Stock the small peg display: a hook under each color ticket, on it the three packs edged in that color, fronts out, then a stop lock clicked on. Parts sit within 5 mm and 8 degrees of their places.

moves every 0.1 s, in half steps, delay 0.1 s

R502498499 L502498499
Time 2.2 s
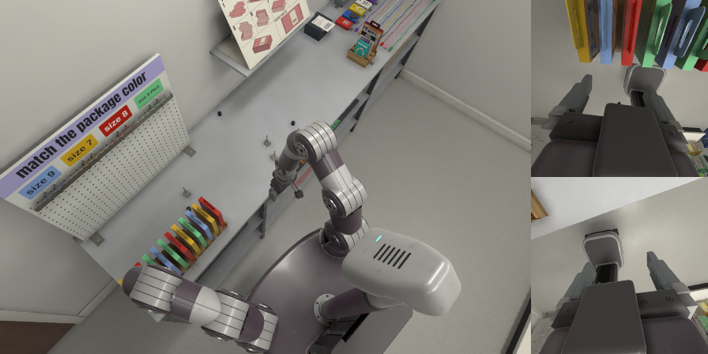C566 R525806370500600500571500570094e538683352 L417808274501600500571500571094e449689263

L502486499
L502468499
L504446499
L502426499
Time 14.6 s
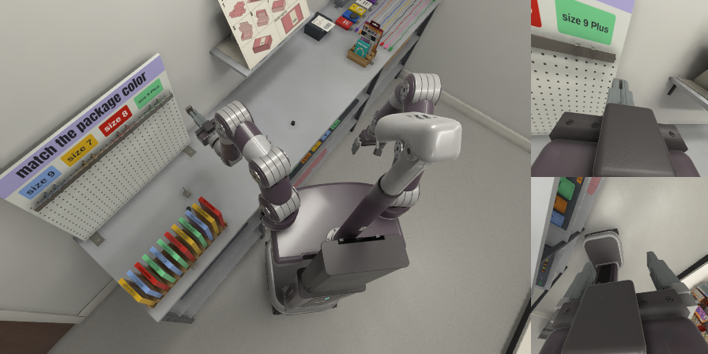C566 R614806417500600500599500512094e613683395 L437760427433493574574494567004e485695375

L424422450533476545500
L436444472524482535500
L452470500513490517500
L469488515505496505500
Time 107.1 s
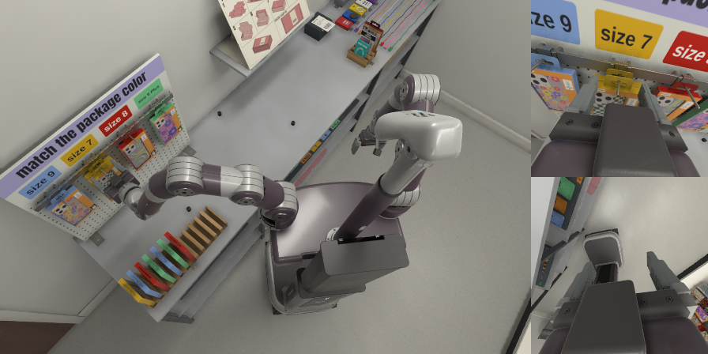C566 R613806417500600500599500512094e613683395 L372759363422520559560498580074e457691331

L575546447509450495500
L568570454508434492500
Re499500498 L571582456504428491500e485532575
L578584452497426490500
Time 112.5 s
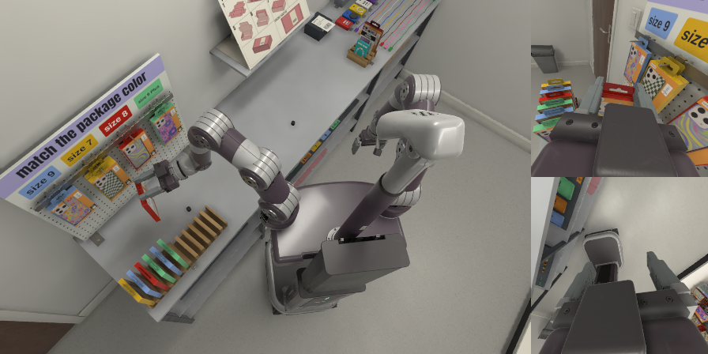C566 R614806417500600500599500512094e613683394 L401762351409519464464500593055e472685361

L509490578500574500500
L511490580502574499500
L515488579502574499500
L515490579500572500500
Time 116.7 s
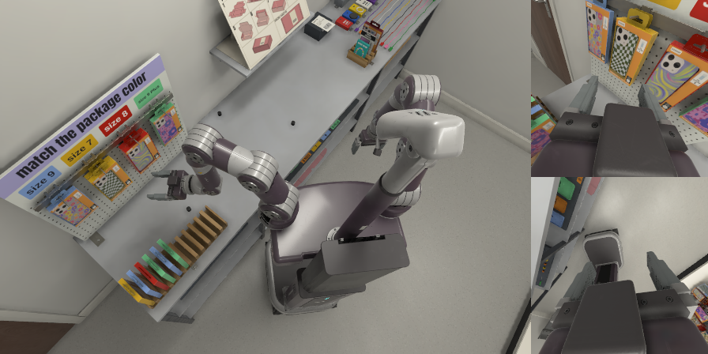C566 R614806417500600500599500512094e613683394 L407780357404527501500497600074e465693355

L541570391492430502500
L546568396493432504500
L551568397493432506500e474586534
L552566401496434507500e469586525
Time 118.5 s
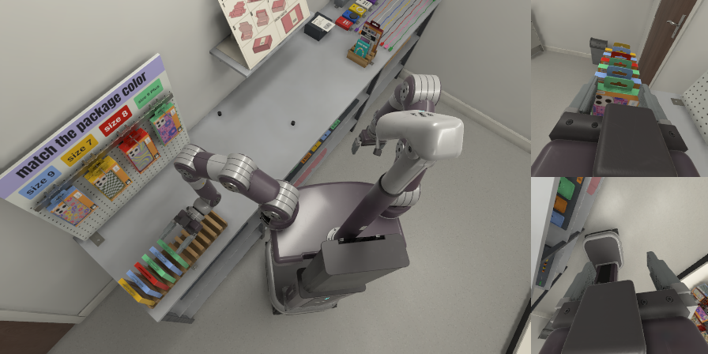C566 R614806417500600500599500512094e613683394 L421809312439518423422501562074e451729359

hold
L501496498
L502496499498500501479
hold
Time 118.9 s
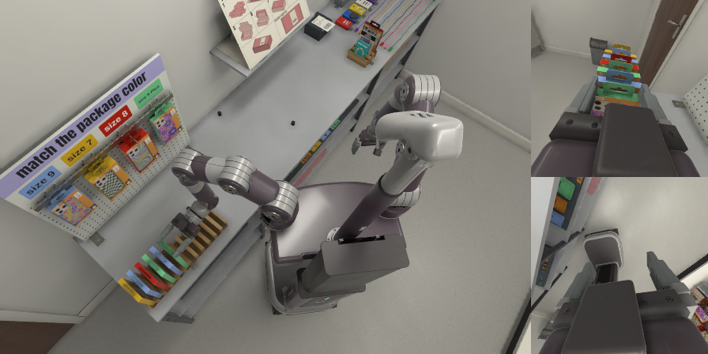C566 R614806417500600500599500512094e613683394 L419809310439518423422501562074e450729357

hold
hold
hold
hold
L501478498502500499497
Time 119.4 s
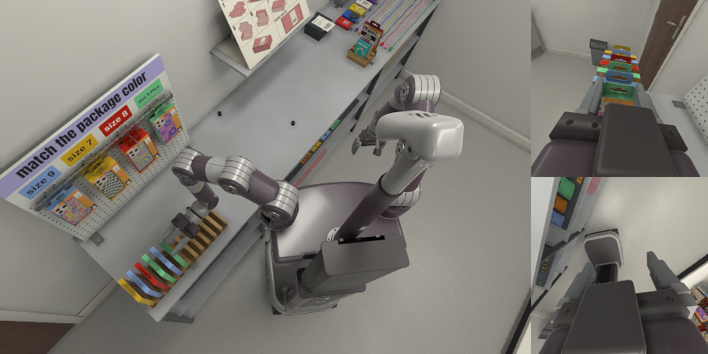C566 R614806417500600500599500512094e613683394 L419809310439518423422501562055e450729357

L500454500
L495428505
L485410512
L466406528
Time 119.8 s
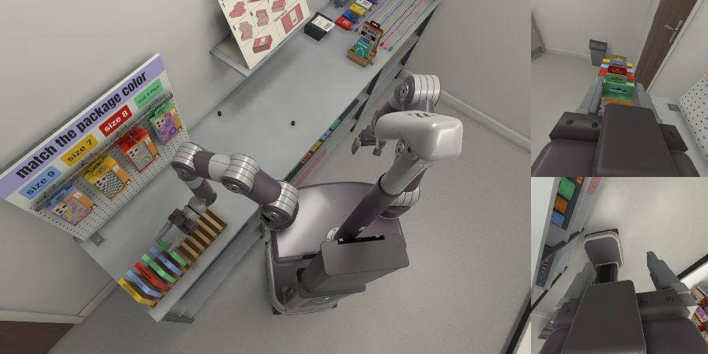C566 R614806417500600500599500512094e613683394 L418797311439519423422501563055e452720357

L451408540
L441412549
L438416554
L447420566499510502500
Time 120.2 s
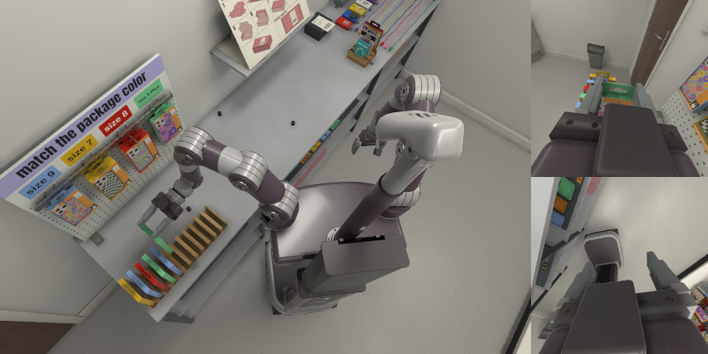C566 R614806417500600500599500512094e613683394 L406778320439519423422502562055e458702358

L462428583501524502500
L492448600501542502500
L521470615501556502500
L537482621500564500500
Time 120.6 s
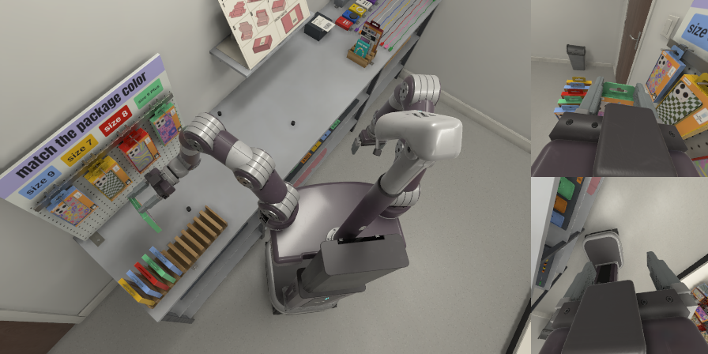C566 R614806417500600500599500512094e613683394 L400765341423518439438501579055e466691362

L543488621500568500500
L545490620500568500500
L546490622500566500500
L548490624501566502500
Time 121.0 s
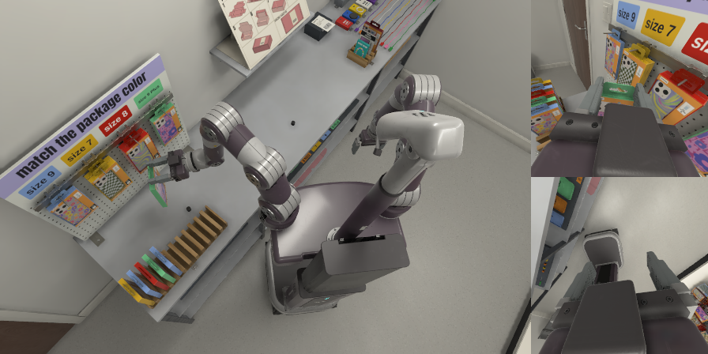C566 R614806417500600500599500512094e613683394 L409762368403519483483501598055e478685366

L552490625502568499500
L554490624502568499500
L556488622500568500500
L550490617500564500500
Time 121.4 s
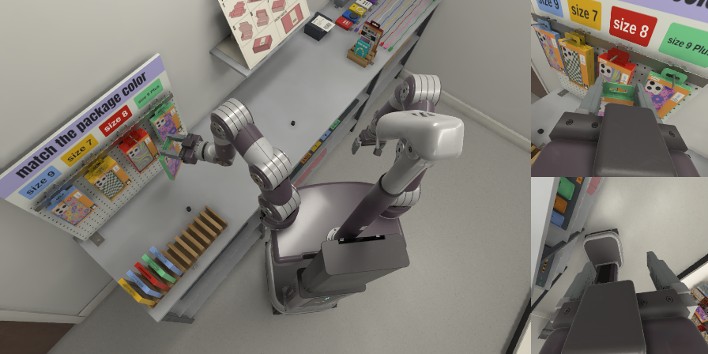C566 R614806417500600500599500512094e613683394 L419760396407518531531500595055e484682367

L539492605502556499500
L515494577502538499500
L492498548499520498500
L485500523
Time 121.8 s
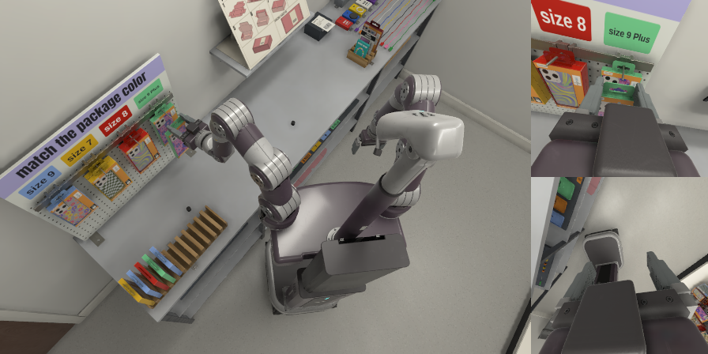C566 R614806417500600500599500512094e613683394 L424758416422518560561500579055e485681367

L491500506
L498498501
hold
hold
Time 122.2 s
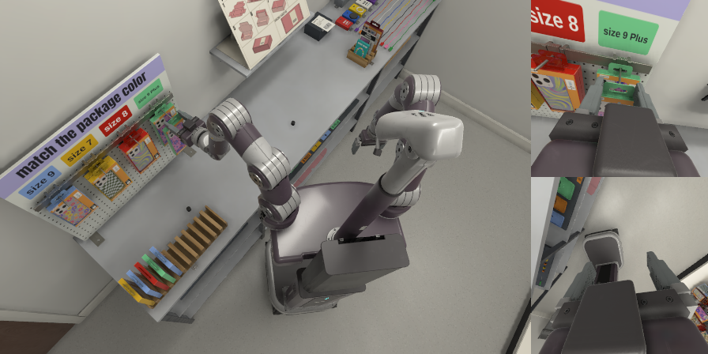C566 R614806417500600500599500512094e613683394 L423758418423519561562500578055e483682367

L501500498
hold
hold
hold
L493496504
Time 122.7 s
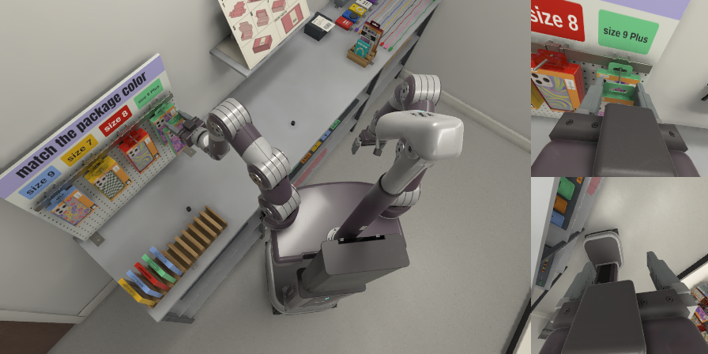C566 R614806417500600500599500512094e613683394 L422759418423519561562500578055e483682367

L485496512500498500500
L479498516
L476496519
L473496522
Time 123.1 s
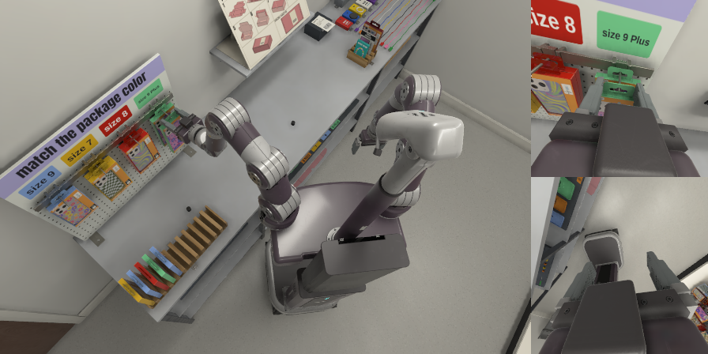C566 R614806417500600500599500512094e613683394 L419758421423519561562500579055e482683368

L473498522
L481502513
L489502507
L497500503
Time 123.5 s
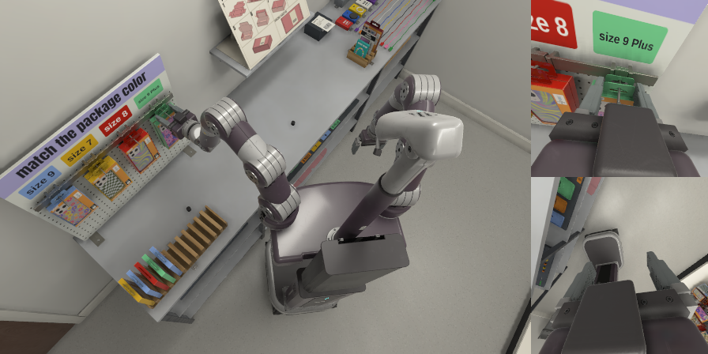C566 R614806417500600500599500512094e613683394 L413759426423519561562500579055e480685370

hold
L501498498500500500497
hold
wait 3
L501498498500500500519
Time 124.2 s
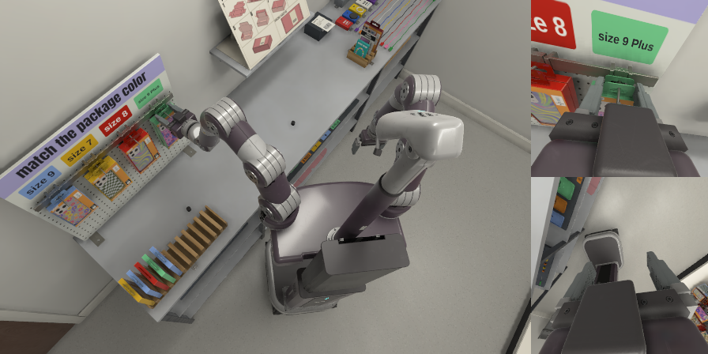C566 R614806417500600500599500512094e613683394 L413759426423519561562500579055e479685370

hold
L501498498
L501498498
L510496491
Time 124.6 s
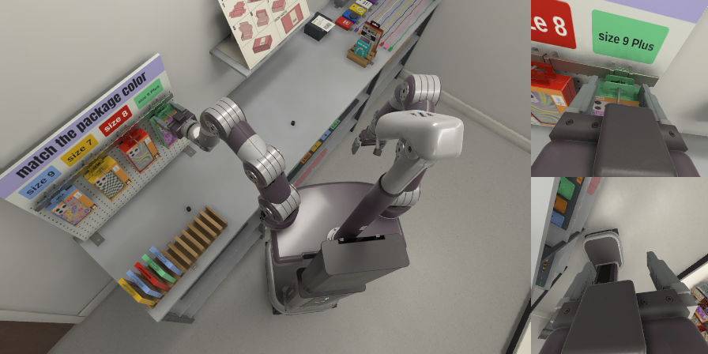C566 R614806417500600500599500512094e613683394 L413759426423519561562500579074e479685370

L525492479
L542492457500498500500
L557496435500494500500
L549512414499484498500e516488491
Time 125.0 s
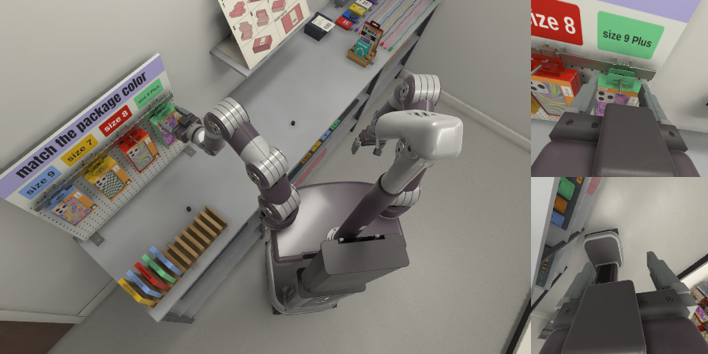C566 R614806417500600500599500512094e613683394 L419758420422519560561500579074e482683368

L524534398499470496500e499508504
L501552388498458494500e488526516
L487558383498452494500e479538520
L483556382497450497500e473544522
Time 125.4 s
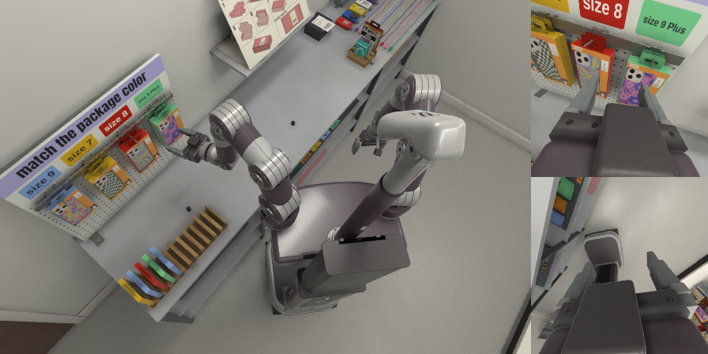C566 R614806417500600500599500512094e613683395 L424766398411522540541499591074e483684368

L482556379497448497500e469550523
L484556378498446499500
L485554378496446501500
L487554377496448501500
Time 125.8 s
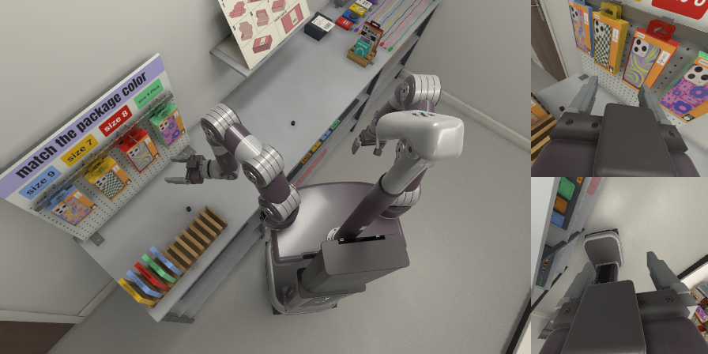C566 R614806417500600500599500512094e613683394 L420779372403524504504500600074e476694372

L492554378498448501500
L496554377498446501500
L499552376499446502500
L502552377497446503500
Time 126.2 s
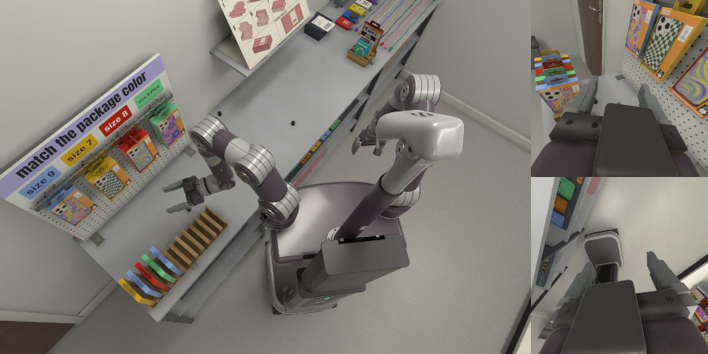C566 R614806417500600500599500512094e613683394 L418790346409523466466502594074e466707371

L504552379497446505500
L507552382499446504500
L507550388499450504500
L502544406501462504500
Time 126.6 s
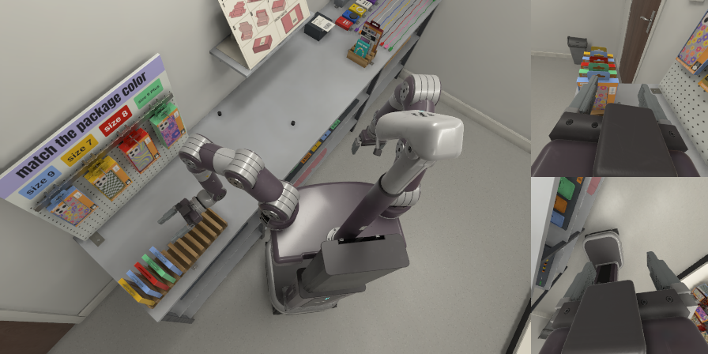C566 R614806417500600500599500512094e613683394 L419802321428519434433502574074e456720364

L494534433501476502500
L491522459
L494512479500496500500
L497504490
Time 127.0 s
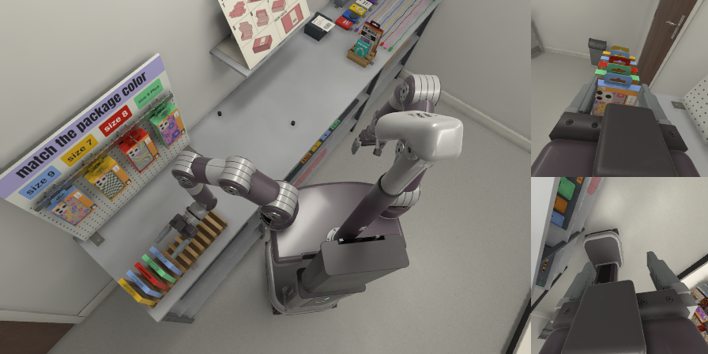C566 R614806417500600500599500512094e613683394 L417808308438518423422501563074e450729355

hold
hold
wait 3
L492498486
L485498475
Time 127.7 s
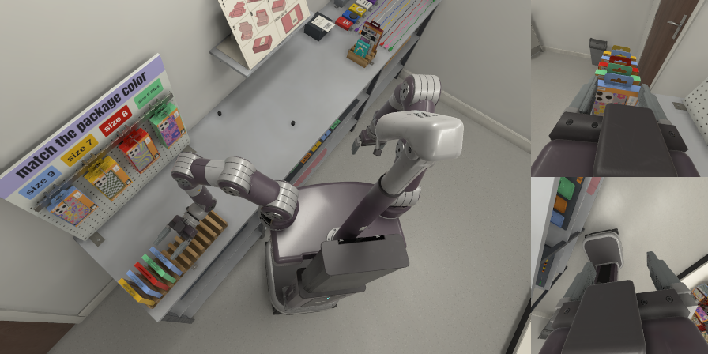C566 R614806417500600500599500512094e613683394 L417809308439518423422501563074e450729354

L485498475499500502500
L489498482
hold
L501498498
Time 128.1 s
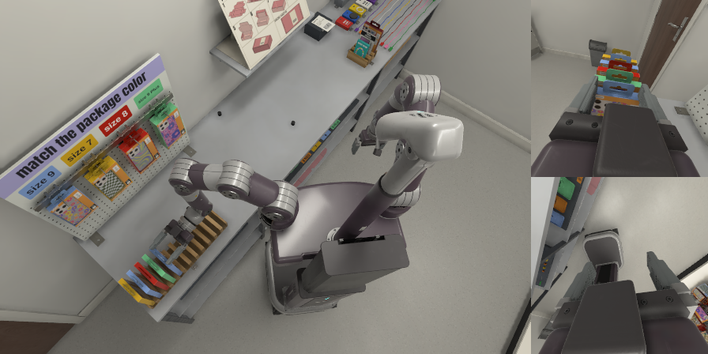C566 R614806417500600500599500512094e613683394 L413809303439517423422501562074e448730349

L504498499500500500479
hold
hold
hold
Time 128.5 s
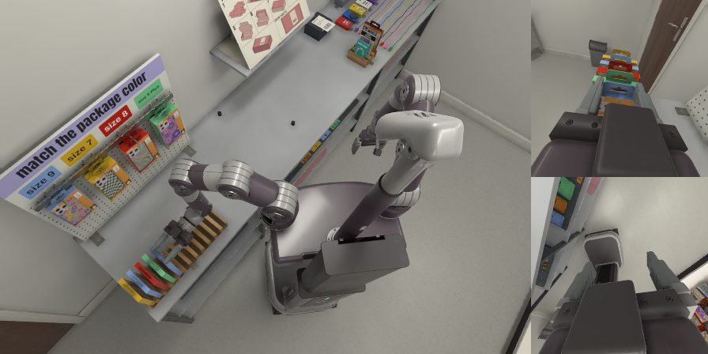C566 R614806417500600500599500512094e613683394 L413809303439517423422501562055e448730348

hold
hold
L502476499500500500497
L500450500
L491424506
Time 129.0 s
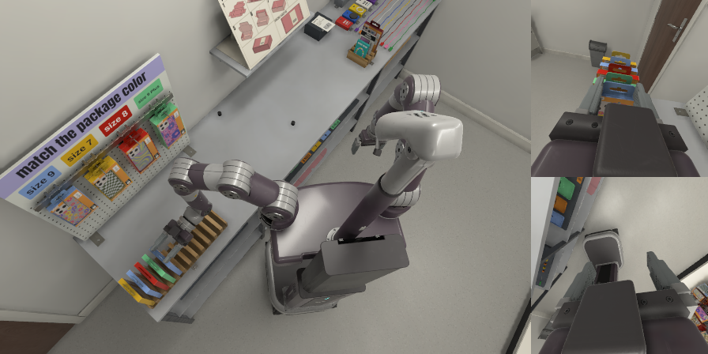C566 R613806417500600500599500512094e613683394 L413806303439517423422501562055e448728348

L481406515500500500500
L465400530
L447402541
L437408550
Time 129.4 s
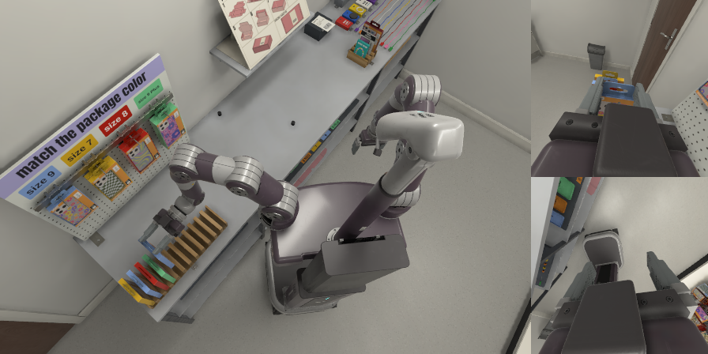C566 R614806417500600500599500512094e613683394 L407786308438518423422501563055e453710350

L433412551501504502500
L426418549500520500500
L420428540501538502500
L426450524501554502500
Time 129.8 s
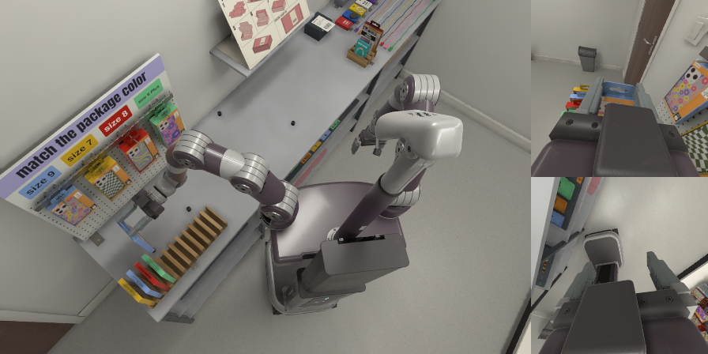C566 R613806417500600500599500512094e613683394 L390768319431518430429501570055e459696352

L435470511501568502500
L442484507500574500500
L448488508500574500500
L453490509500574500500
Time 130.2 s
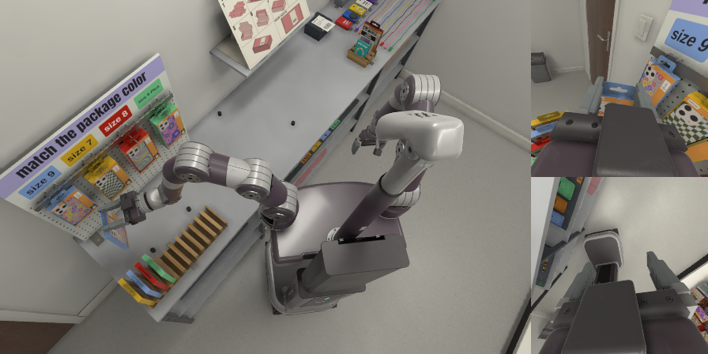C566 R614806417500600500599500512094e613683394 L375762323406517471470501595055e461690340

L455490510500574500500
L458488512499574498500
L461490509501574498500
L461490509501574498500
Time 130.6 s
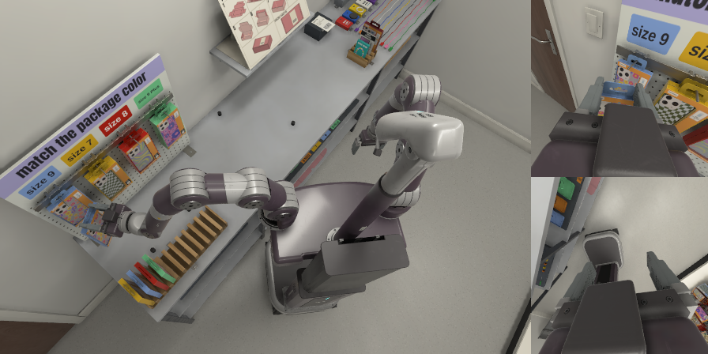C566 R614806417500600500599500512094e613683394 L364759325404517523524500597055e460692322

L463494510499568498500
L467500515499546498500
L471502522499524498500
L480500520
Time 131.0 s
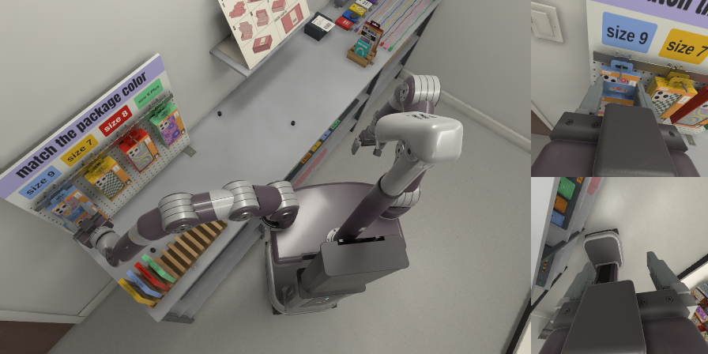C566 R613806417500600500599500512094e613683394 L355758328422518560561500579055e453703311

L491500513
hold
hold
hold
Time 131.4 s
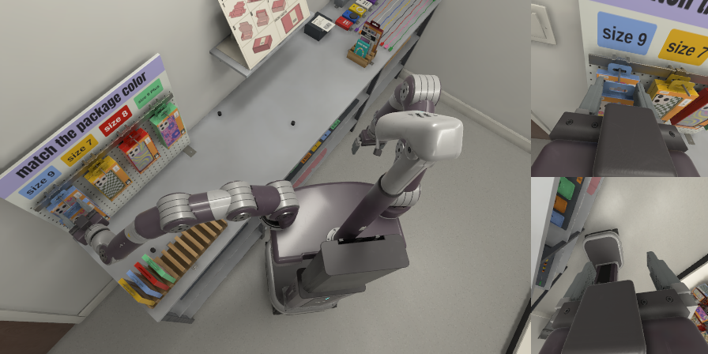C566 R614806417500600500599500512094e613683394 L353758330423518561562500578055e450706311

L502498499
hold
hold
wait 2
L495500505502500499500
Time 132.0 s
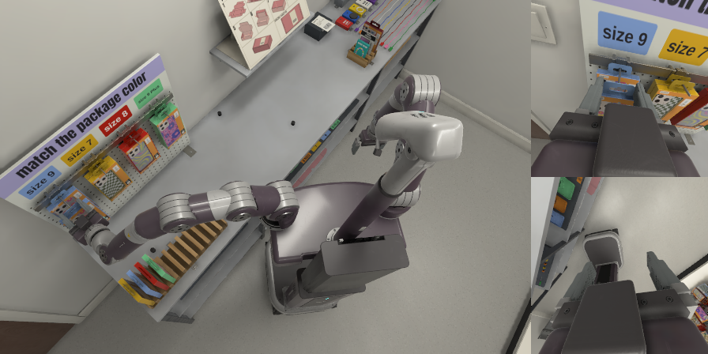C566 R614806417500600500599500512094e613683394 L353758330423518561562499578055e450706311

L485500512
L480498518
L477498521
L473498524
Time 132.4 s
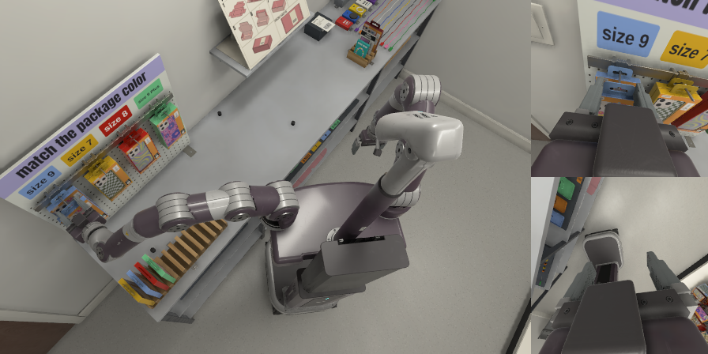C566 R614806417500600500599500512094e613683394 L349759333423518562562499578055e449708313

L474498526
L482500517
L491502511
L497500503
